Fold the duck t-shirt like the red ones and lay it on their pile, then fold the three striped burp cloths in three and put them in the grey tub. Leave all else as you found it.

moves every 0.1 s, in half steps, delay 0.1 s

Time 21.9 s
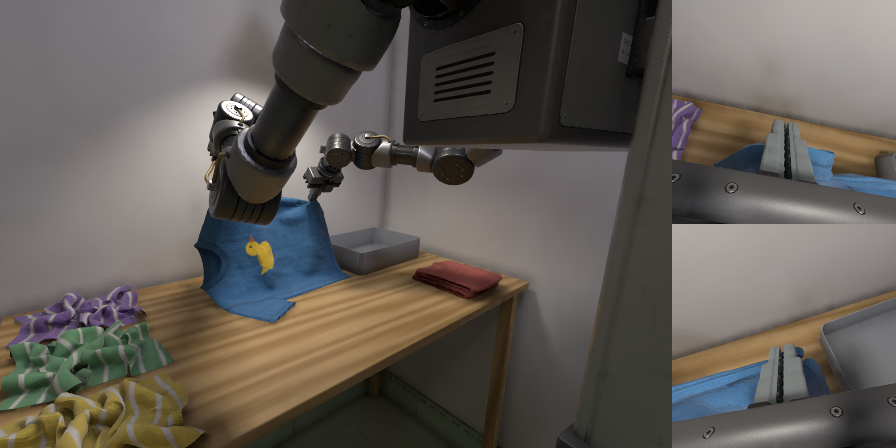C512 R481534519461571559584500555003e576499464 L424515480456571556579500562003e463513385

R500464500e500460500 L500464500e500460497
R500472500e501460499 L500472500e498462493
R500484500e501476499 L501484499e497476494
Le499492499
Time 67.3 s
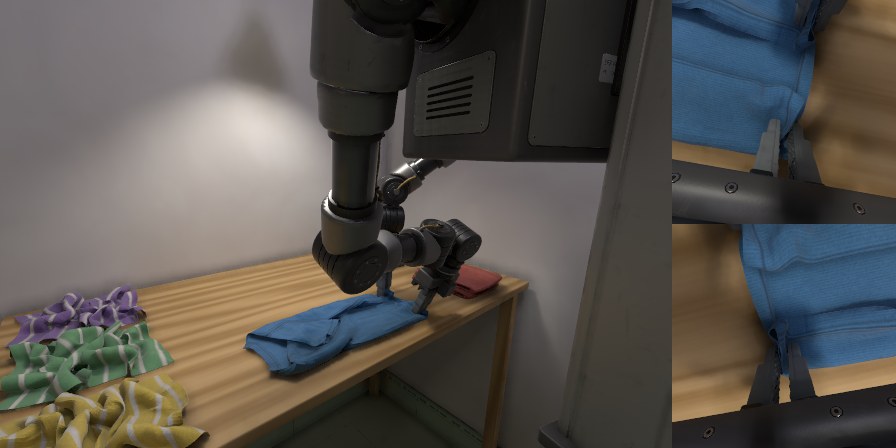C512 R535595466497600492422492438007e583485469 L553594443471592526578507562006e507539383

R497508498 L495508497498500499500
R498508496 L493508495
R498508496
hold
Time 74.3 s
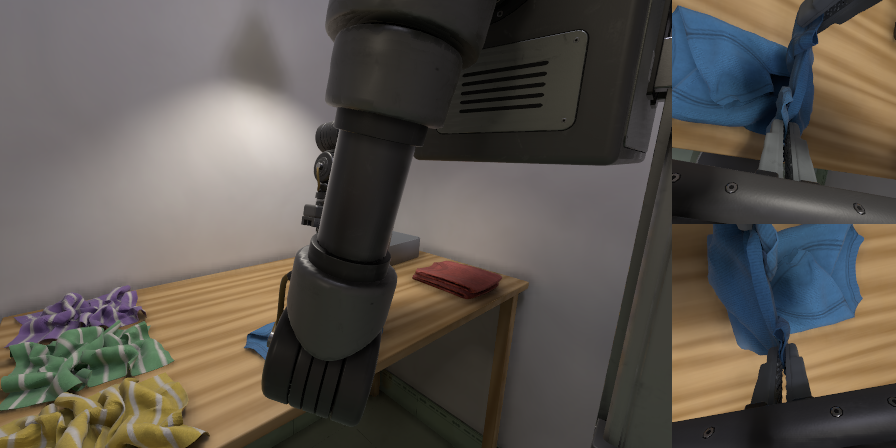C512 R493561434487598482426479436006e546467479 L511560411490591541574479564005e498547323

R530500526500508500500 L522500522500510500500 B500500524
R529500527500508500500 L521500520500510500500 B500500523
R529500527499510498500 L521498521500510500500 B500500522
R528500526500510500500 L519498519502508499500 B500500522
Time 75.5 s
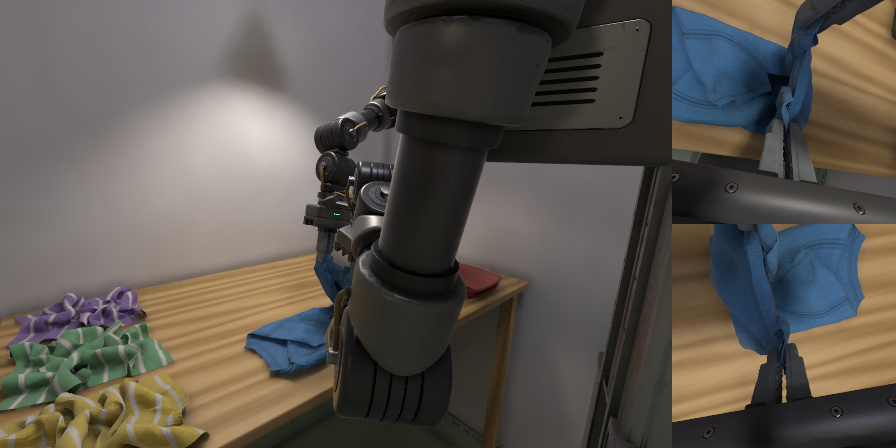C512 R494561435487598482425479437006e539466488 L512560412491591541575479563005e513547321

R519500516500506500500 L516500513500506500500 B500500513
R518500515500506500500 L513500512500506500500 B500500511
R516500516500506500500 L513500512500506500500 B500500511
R515500514500504500500 L510498511500504500500 B500500510
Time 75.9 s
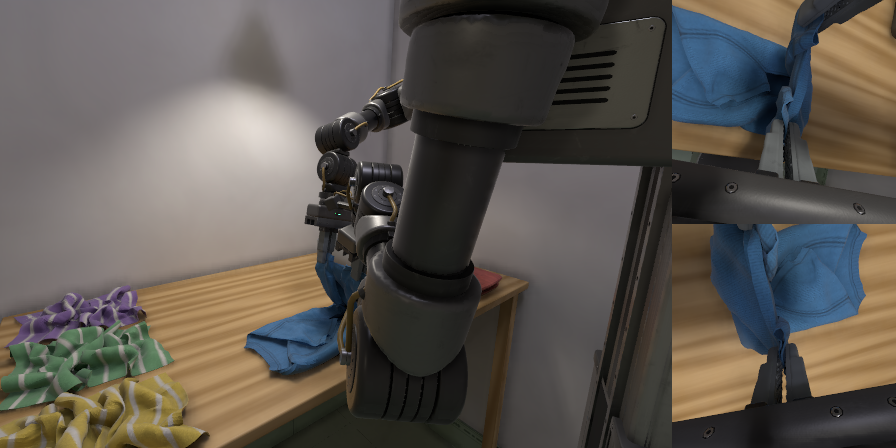C512 R494561436487598483424479438006e538466491 L513560413491591541576480562005e516547321

R513500513500504500500 L509498509500504500500 B500500508
R512500511 L509500508500504500500 B500500506
R511500509499504498500 L508500506500504500500 B500500505
R509500508 L506500506 B500500504
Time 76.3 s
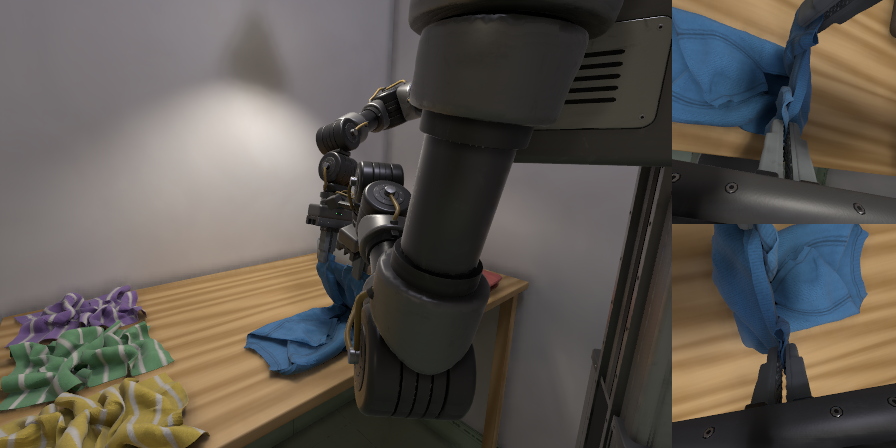C512 R495561437487598483424479438006e538466492 L513560413491591541576480562005e518546322

R506500505500502500500 L506500505500502500500 B500500503
R505500503 L503500503
R505500503 L503500503500502500500
R503500503500502500500
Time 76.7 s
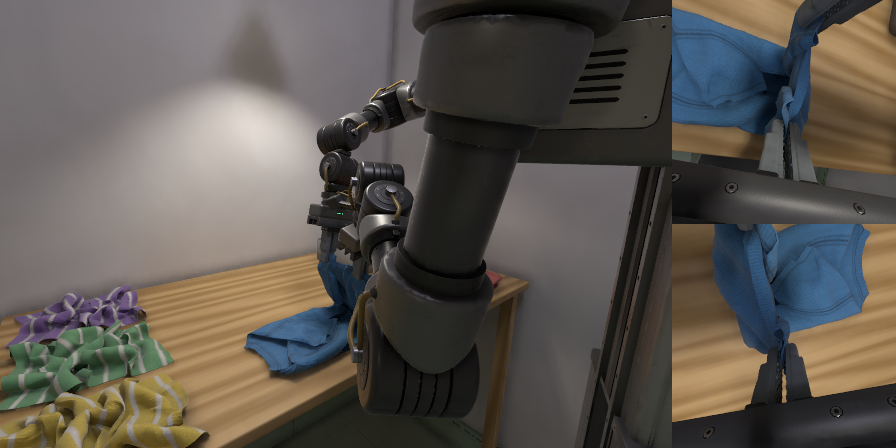C512 R496561437487598483424479439006e538467493 L514560414491591541576480561005e519546322

R503500503 L502500501
hold
hold
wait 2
R491500492502500499500 L491500492
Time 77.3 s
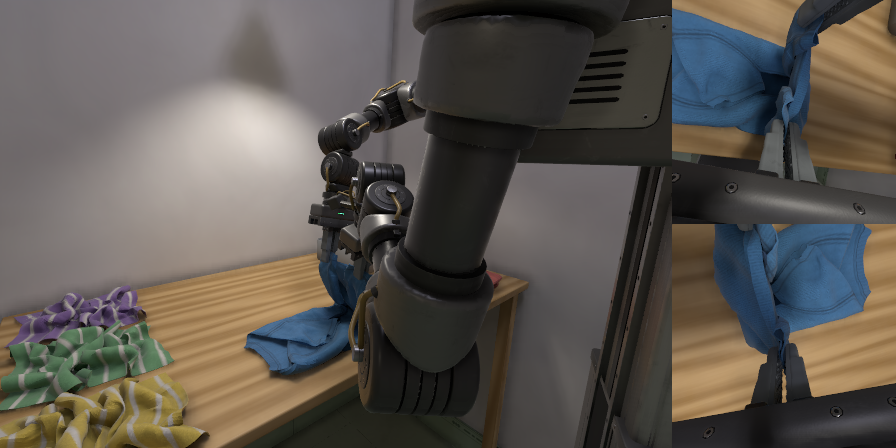C512 R496561438487598483423479440006e539467493 L514560414491591541577480561005e519546323

R481502485503500497500 L481502485499500502500
R467504474505500496500 L470504476499500504500
R459508467505500494500 L460508470500500506500
R458512465506500494500 L458512467
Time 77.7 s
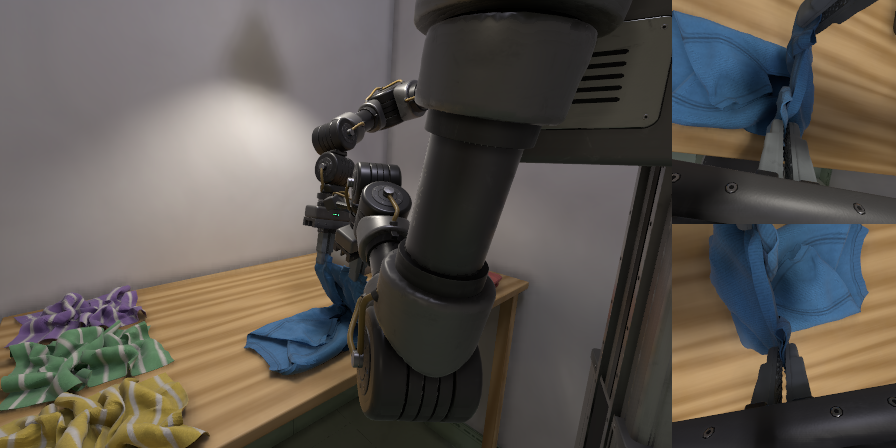C512 R494561436488598484423481439006e533467489 L512561412490591540577481561005e519547320

R458512467507500496500 L459512469499498504500
R461514468507500496500 L461516468498498507500
R462516470506500494500 L462516470498500507500
R462520472506500494500 L464520471499500504500
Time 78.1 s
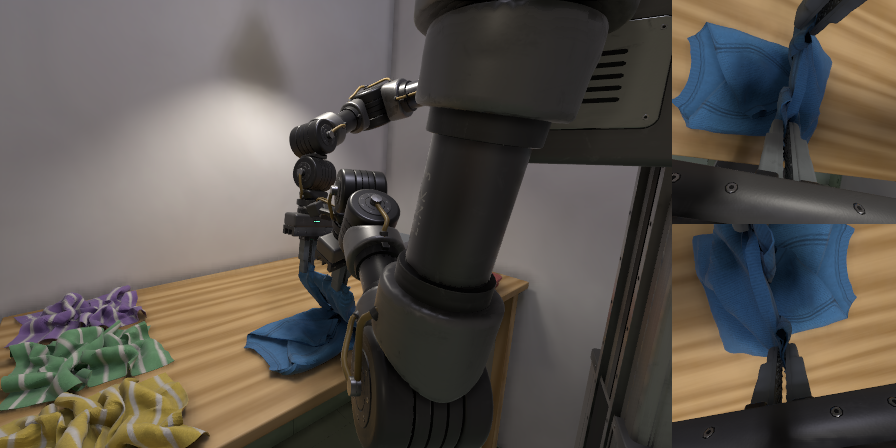C512 R484564427493599489422488439006e522468478 L502564405486591540577485562005e517547313

R462524470507500496500 L464524471497500505500
R462528472509500495500 L463528469
R465532473509500495500 L464532471497500505500
R467534474507500496500 L467534474497500505500
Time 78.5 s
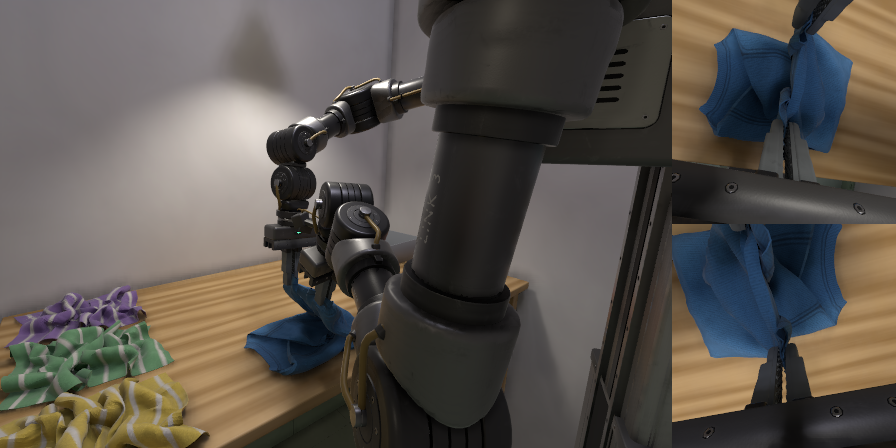C512 R475570421497600494422494438006e513472465 L494569398483591538578488561005e519548307

R470536476508500498500 L468536476497500505500
R472540477506500498500 L472540477
R473542481 L475542478498498501500
R476544482 L478544482
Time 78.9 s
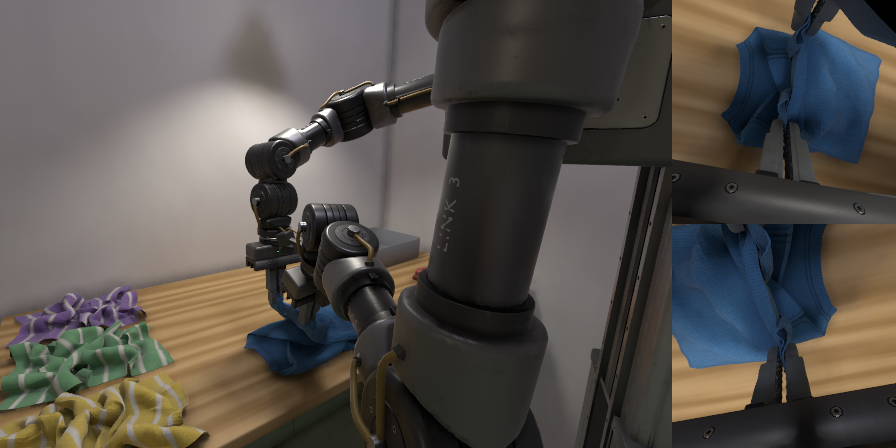C512 R469578416500600499422500438006e507477451 L487577393481591537578491562005e522548302

R478544484 L478544484
R483540486 L483540486
R489528491 L489530491
R496516495 L494514495
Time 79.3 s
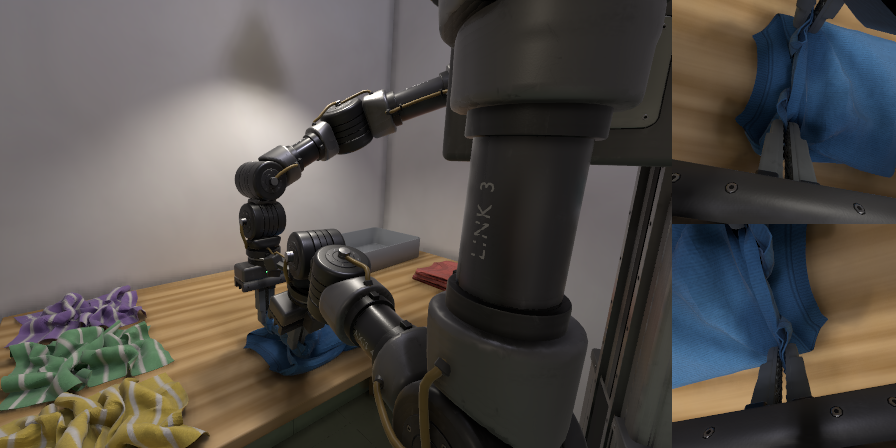C512 R464587412500600499422500438006e506484441 L483586389481591536578492562005e528549301

L499504498
R500500500
L500500500
hold
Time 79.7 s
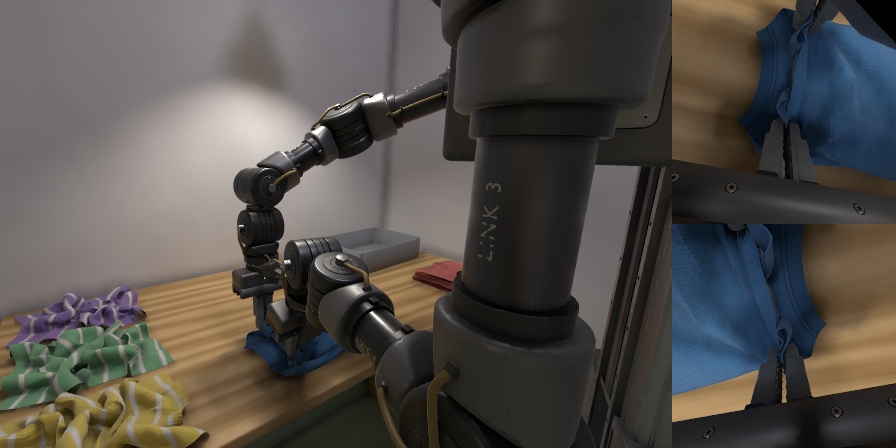C512 R463589412500600500422500438006e506485439 L482588389481591536578492562005e528549301

R500500500500500500507 L500500500500500500509
R498502499 L498502499
R497506497500500500518 L497506497500500500518
R494508495 L494508495
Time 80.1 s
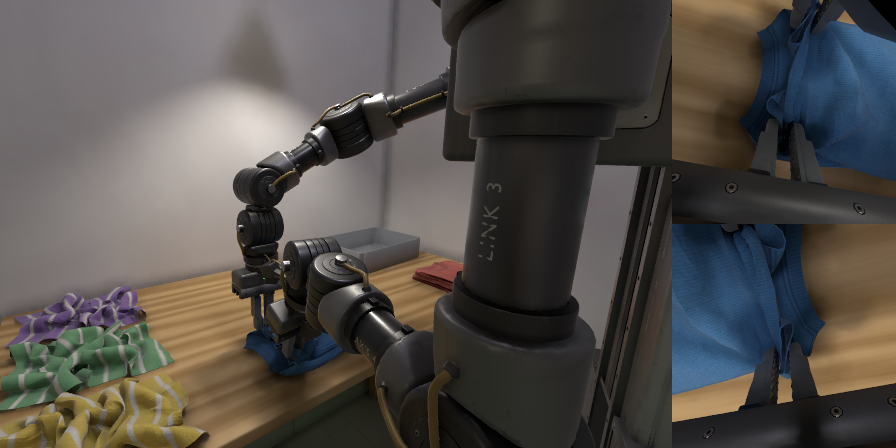C512 R463589412500600500422500438020e506485439 L481588389481591536578492562021e529549301

R492506494 L492506494
R492502494 L494502494
L496500495
R499500498 L498500499
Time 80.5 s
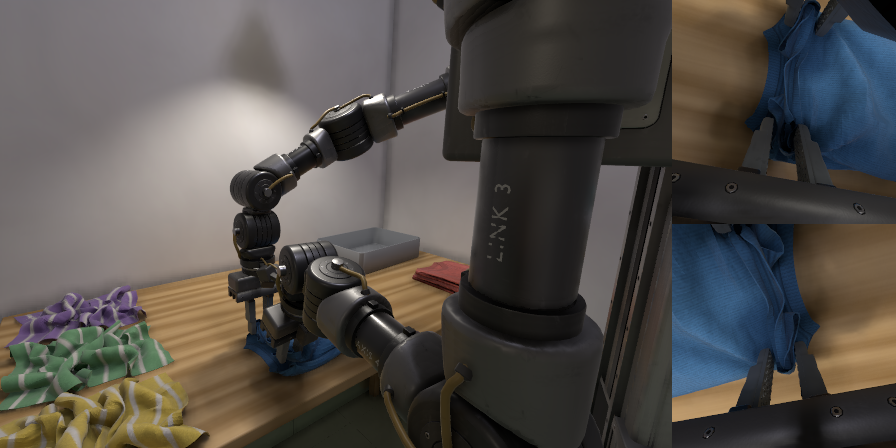C512 R461590411500600500422500438024e505487436 L480589387481591536578492562024e530549301

R500500500
R492498494 L492498494501500502500
R476496484497500503503 L480496483502500506504
R477484480495500506500 L475484478503498510500
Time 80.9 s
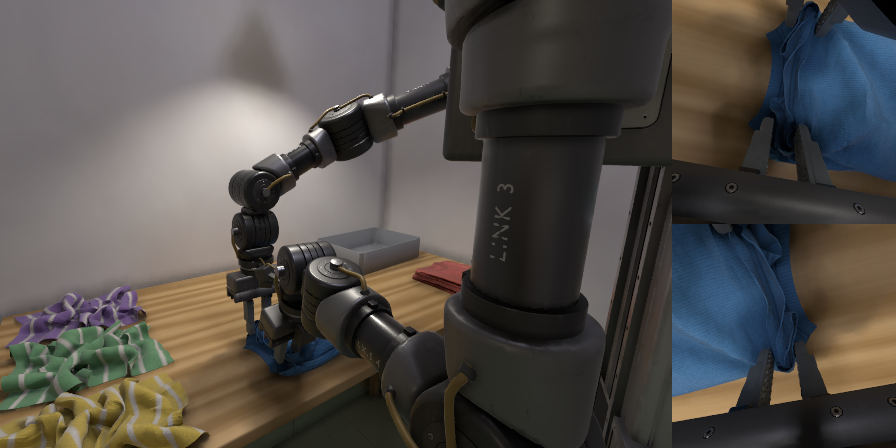C512 R460590410500600499422499438024e505487435 L479589387480591537578492562024e531548301

R489466485497500505510 L473468481503494511510
R503452497497500503500e495460539 L475450487505490509500
R515444508497500503506 L479438492507488508504
R528448517 L480440496508488506500
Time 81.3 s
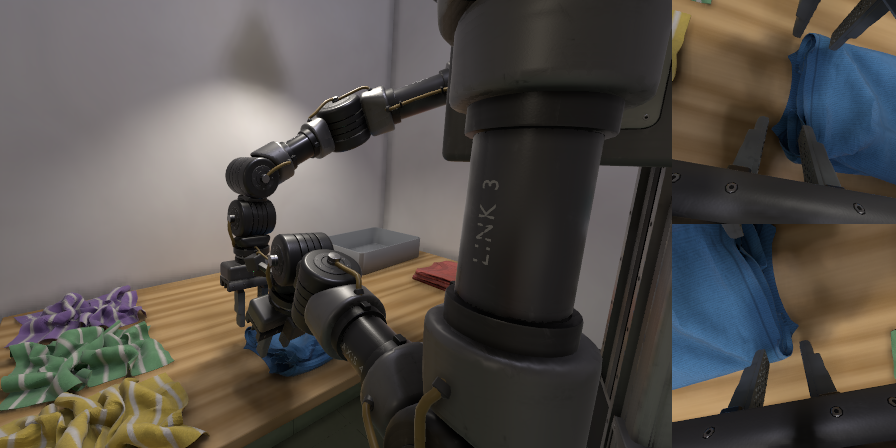C512 R458583407496600497422495438040e504482437 L473581383471588538575496566038e525548295

R539462517499502502500 L473452494509490502500
R533478513 L477470494508492498500
hold
L498498499
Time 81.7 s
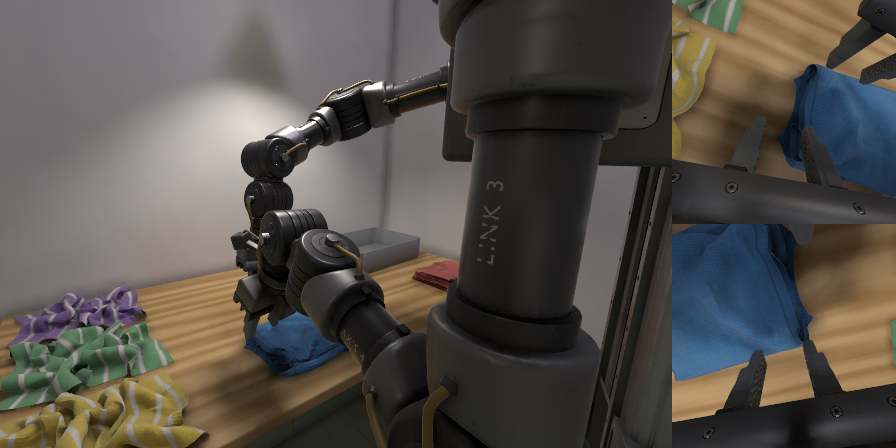C512 R465575410495600496421493439040e506476450 L469572382468585541570492571038e526548296

hold
hold
hold
hold
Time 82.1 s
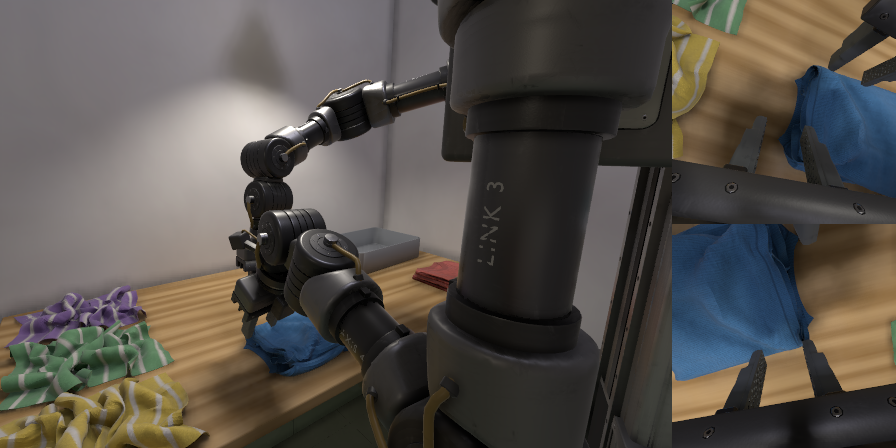C512 R465576410495600496421494439040e506476450 L468572381468585541570493571038e526548296

hold
L502500501
L500500500
R500500500
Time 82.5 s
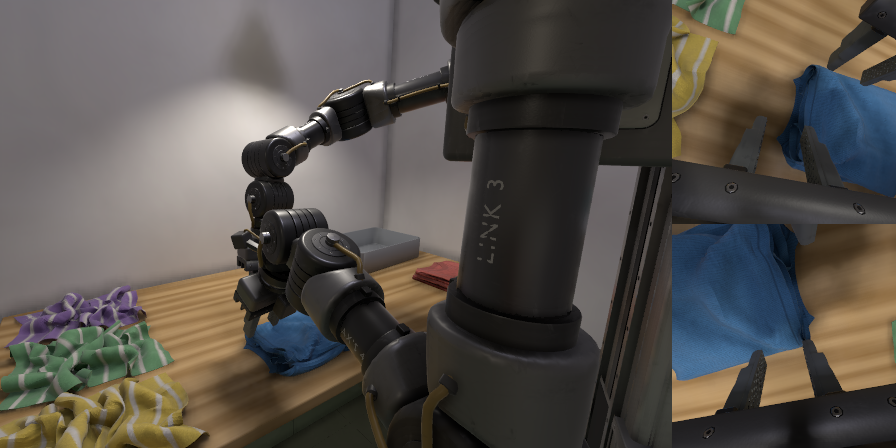C512 R465576410495600496421494439040e506476450 L469572382468585541570493571038e525548296

hold
R507498504500500500507 L498496501501498502504
R529492514498500501500 L481484499504494501500
R551486524498500501513 L461474497508492500506
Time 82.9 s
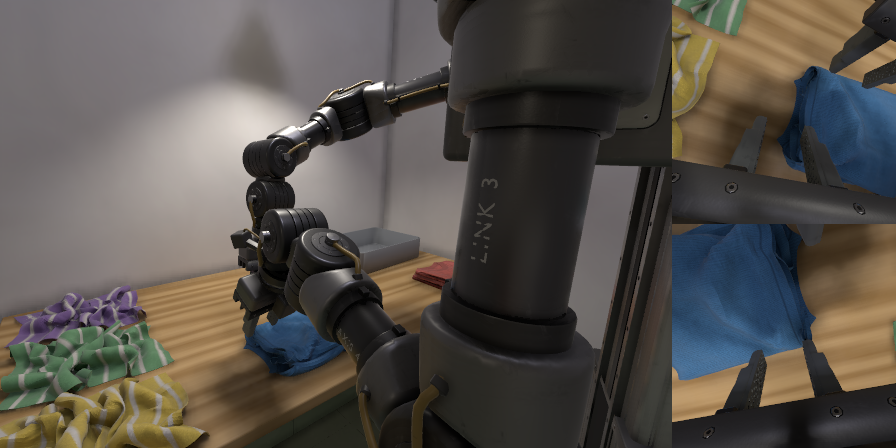C512 R466575411495600496421493439045e507476450 L468572381467585541570493571038e524548295

R566484532499498502500 L458470498510490497500
R566488530 L462474499508490498500
R539494519498500501500 L477486499
L486496496
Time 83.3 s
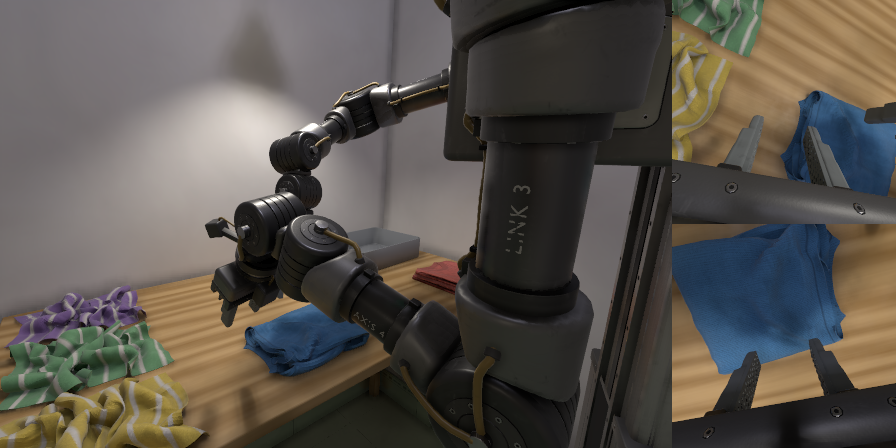C512 R479572417493600495422492438053e513474464 L460566381465583544565487575044e536548311

R501500498499500498503 L489498493e485502486
R522500504500500500500 L481492493502496499500e492500507
R545500518 L474484495504492499500e502496535
R539500519 L482486501504494499500e502496533
